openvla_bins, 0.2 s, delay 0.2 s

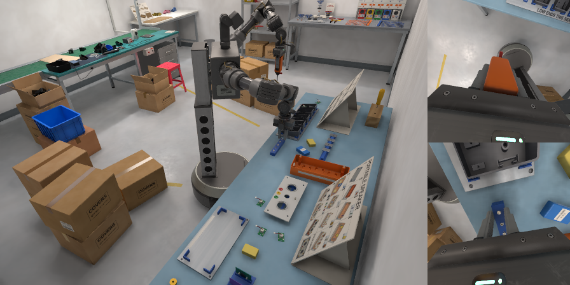R 401 -32 1558, 6 82 57, 84 27 -47, 24. L 453 -539 1860, 6 82 57, -54 50 -68, 42. Base. Camera 931, -6 -82 -57

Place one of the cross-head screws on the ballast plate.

128 128 129 128 128 128 0 128 128 128 128 128 128 74 128 128 128
